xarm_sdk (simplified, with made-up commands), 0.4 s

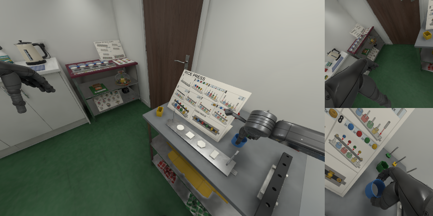R 424 -437 67, 0 0 -100, 57 -82 0, 49, tips 15 14 124, 24 78 125, 6 77 125, -10 40 58, -21 41 53. L 472 370 324, 0 0 -100, -100 0 0, 96, tips 15 12 123, 21 -106 124, 4 -106 125, -13 -107 122, -28 -104 102. Base. Head -6 33. Camera 134 -9 525, 78 -8 -62, -10 -100 1
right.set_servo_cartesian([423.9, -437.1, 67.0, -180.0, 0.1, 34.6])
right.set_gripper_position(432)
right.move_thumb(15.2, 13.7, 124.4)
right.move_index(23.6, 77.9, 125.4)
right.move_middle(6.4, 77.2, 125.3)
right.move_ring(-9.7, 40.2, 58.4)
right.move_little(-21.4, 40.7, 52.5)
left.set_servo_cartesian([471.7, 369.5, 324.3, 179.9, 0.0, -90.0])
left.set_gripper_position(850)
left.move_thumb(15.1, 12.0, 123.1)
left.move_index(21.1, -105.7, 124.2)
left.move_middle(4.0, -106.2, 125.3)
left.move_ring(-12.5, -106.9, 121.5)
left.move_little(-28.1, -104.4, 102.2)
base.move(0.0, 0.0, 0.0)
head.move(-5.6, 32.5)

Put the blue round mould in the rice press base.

right.set_servo_cartesian([424.2, -437.4, 74.2, -180.0, 0.1, 34.6])
right.set_gripper_position(303)
right.move_thumb(15.5, 25.1, 122.6)
right.move_index(23.5, 73.0, 124.4)
right.move_middle(6.4, 72.3, 123.7)
right.move_ring(-10.6, 43.0, 57.5)
right.move_little(-21.1, 40.9, 52.5)
left.set_servo_cartesian([471.8, 369.6, 324.2, 180.0, -0.1, -90.0])
base.move(0.0, -0.2, 0.0)
